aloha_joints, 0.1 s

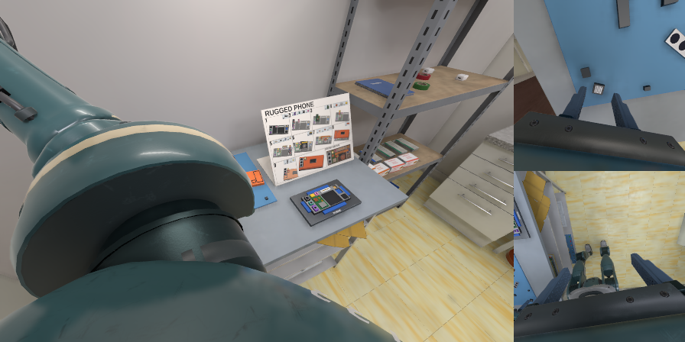R joints 121 41 -89 119 -59 97 -100, 328 -130 370, 0 0 -100, 0 -100 0, 110. L joints 41 134 -126 124 85 -12 38, -40 502 47, 0 0 -100, 84 -54 0, 47. Torso joints 479. Base. Head 58 43. Camera 73 70 562, 39 62 -68, 85 -53 0
[0.710, 2.331, -2.199, 2.156, 1.486, -0.206, 0.656, 0.42, 2.110, 0.724, -1.549, 2.084, -1.029, 1.694, -1.742, 1.00, 0.479, 0.000, 0.000, 0.000, 1.015, 0.749]

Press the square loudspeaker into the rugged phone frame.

[0.716, 2.326, -2.209, 2.152, 1.462, -0.204, 0.678, 0.42, 2.110, 0.724, -1.549, 2.085, -1.029, 1.694, -1.742, 1.00, 0.479, 0.000, 0.000, 0.000, 1.015, 0.749]
